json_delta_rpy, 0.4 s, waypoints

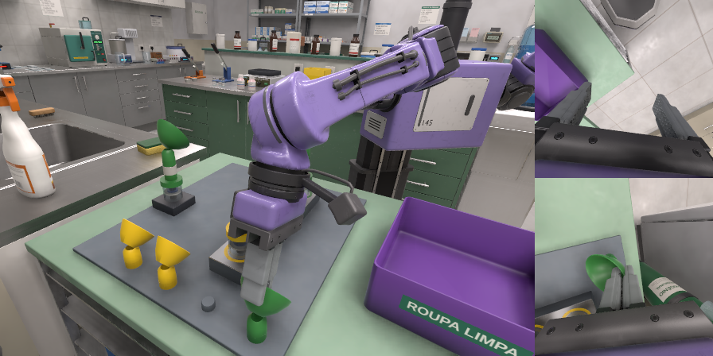R 563 -619 98, 24 -20 -95, 71 -63 31, 7. L 423 18 282, 0 0 -100, 0 100 0, 94. Base. Camera 810 -666 371, -88 19 -44, 20 98 4

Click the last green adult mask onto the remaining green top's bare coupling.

{"right": {"position": {"x": -1.3, "y": 0.7, "z": 21.8}, "rotation": {"roll": 0.0, "pitch": -0.1, "yaw": 0.0}, "grip": 0.00}, "left": {"position": {"x": 0.1, "y": -0.1, "z": -0.1}}, "base": {"forward": 0.1, "left": 0.0, "turn_left": 0.0}}
